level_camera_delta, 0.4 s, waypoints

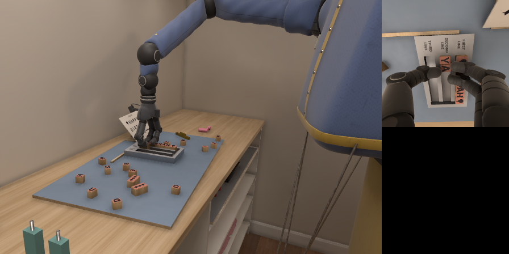R -157 406 1116, 0 100 0, 38 0 92, 14, tips 0 -20 159, 15 19 161, -15 15 158. Base. Camera 455, 1 28 96, 100 -5 0

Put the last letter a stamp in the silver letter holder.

R500500500500500500505t500497500i500503500m500503500
